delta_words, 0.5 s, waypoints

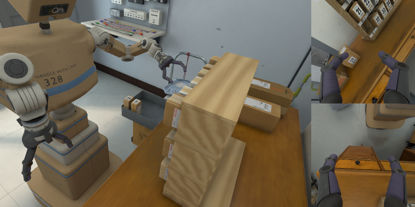R -291 509 372, 0 100 0, 50 0 87, 126, tips 0 -74 146, 0 74 147. L 157 441 896, 56 26 -79, -70 65 -28, 75, tips 0 47 146, 0 -45 147. Base. Camera 915, 5 58 81, 100 -8 0

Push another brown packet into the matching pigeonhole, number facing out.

R right 0 tipaway 0t500500500i500500500 L left 70 down 137 away 128 tipnear 3 ccw 20 tipleft 24 open 1t500500500i500500500 B500500500
